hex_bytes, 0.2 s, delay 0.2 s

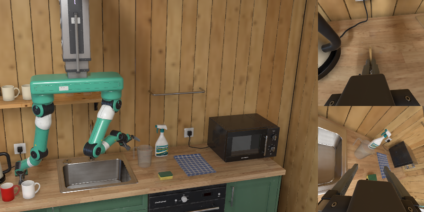R -153 1069 2435, 41 54 73, 80 -60 -1, 79. L -926 1328 2397, -23 69 68, 95 0 32, 4. Base. Camera 2259, 1 31 95, 100 -2 0

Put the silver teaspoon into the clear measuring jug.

81267A85C9387F2961ABA90C84A72B7E682085CFF8800800800
